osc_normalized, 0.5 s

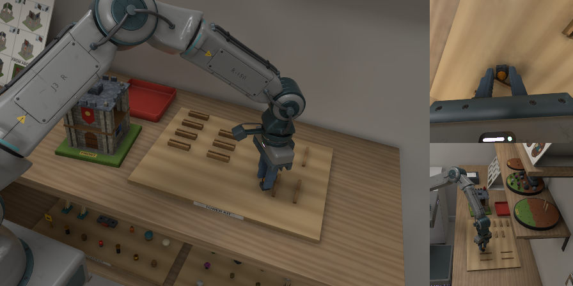R 526 -375 47, -1 0 -100, 78 62 0, 26. Camera -166 -442 685, 75 22 -63, 35 -93 9

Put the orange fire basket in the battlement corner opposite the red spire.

[0.001, -0.002, -0.093, 0.000, 0.000, 0.000, 0.53]
